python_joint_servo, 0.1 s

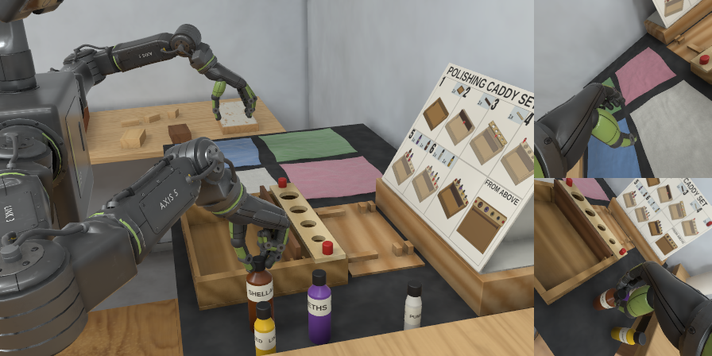R joints 81 81 -77 138 71 -63 38, 373 -237 131, -1 0 -100, 92 40 0, 13, tips 15 32 124, 24 61 125, 6 60 125, -10 41 58, -21 40 53. L joints 89 87 -75 114 -101 70 -152, 440 407 190, 0 0 -100, -100 0 0, 65, tips 15 -7 124, 21 -87 125, 4 -87 125, -13 -87 122, -28 -90 109. Torso joints 375. Base. Camera 244 -988 591, 18 91 -39, 98 -21 -5
right.servo_j([1.413, 1.413, -1.342, 2.416, 1.231, -1.108, 0.671])
right.gripper.move(0.013)
right.move_thumb(0.015, 0.032, 0.124)
right.move_index(0.024, 0.061, 0.125)
right.move_middle(0.006, 0.060, 0.125)
right.move_ring(-0.010, 0.041, 0.058)
right.move_little(-0.021, 0.040, 0.053)
left.servo_j([1.552, 1.525, -1.301, 1.992, -1.762, 1.227, -2.646])
left.gripper.move(0.065)
left.move_thumb(0.015, -0.007, 0.124)
left.move_index(0.021, -0.087, 0.125)
left.move_middle(0.004, -0.087, 0.125)
left.move_ring(-0.013, -0.087, 0.122)
left.move_little(-0.028, -0.090, 0.109)
torso.move(0.375)
base.move(0.000, 0.000, 0.000)

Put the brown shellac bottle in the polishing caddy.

right.servo_j([1.424, 1.412, -1.332, 2.418, 1.248, -1.121, 0.670])
right.gripper.move(0.000)
right.move_thumb(0.017, 0.052, 0.117)
right.move_index(0.022, 0.050, 0.122)
right.move_middle(0.006, 0.051, 0.121)
right.move_ring(-0.010, 0.041, 0.057)
right.move_little(-0.021, 0.041, 0.052)
